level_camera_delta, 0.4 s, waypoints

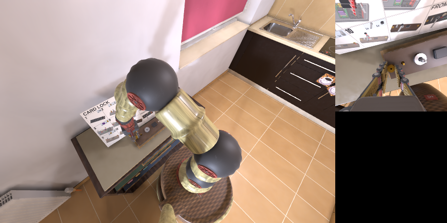R -217 822 317, 0 100 -1, 89 0 45, 22. Base. Camera 905, 0 84 54, 100 0 0

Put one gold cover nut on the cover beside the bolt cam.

R500503500500500500492 B500500500
